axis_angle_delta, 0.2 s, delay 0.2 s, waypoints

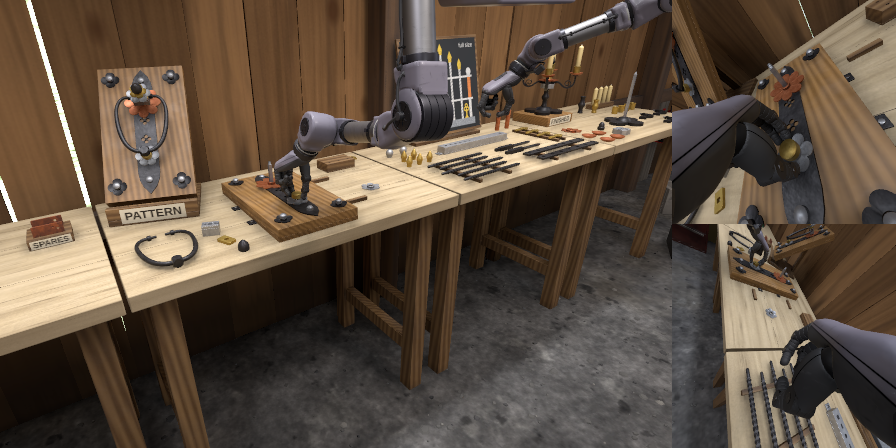R 230 -299 1032, 0 0 -100, 62 78 0, 7, tips 15 31 109, 22 61 110, 5 44 74, -11 40 66, -27 37 60. L 350 329 889, 0 0 -100, -96 -29 0, 35, tips 15 -22 125, 23 -72 126, 5 -72 126, -11 -40 66, -27 -38 60. Base. Camera -668 814 1323, 78 -46 -43, -52 -85 -3

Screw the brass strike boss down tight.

right position: 0.1 0.0 0.0; gripper: 0.6; thumb: 0.0 0.1 0.0; index: 0.0 0.0 0.0; middle: 0.0 0.0 -0.1; ring: 0.0 0.0 -0.1; little: 0.0 0.0 -0.2
left position: 0.3 -0.1 -0.2; rotation: 0.03 -0.02 1.00 44.2; gripper: 2.4; thumb: 0.0 -0.6 0.0; index: -0.1 0.6 0.0; middle: 0.0 0.6 0.0; ring: 0.0 -0.1 -0.1; little: 0.0 0.0 0.0
base: 0.0 0.0 0.0
